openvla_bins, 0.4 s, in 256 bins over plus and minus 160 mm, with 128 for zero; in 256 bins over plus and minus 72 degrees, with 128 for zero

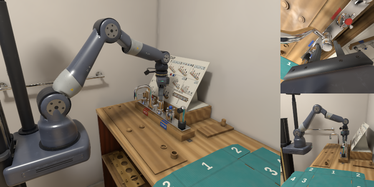R 118 16 1015, 1 94 33, 1 -33 94, 43. Base. Camera 510, -1 -94 -34

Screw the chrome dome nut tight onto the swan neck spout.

127 128 128 127 43 98 101 128 128 128
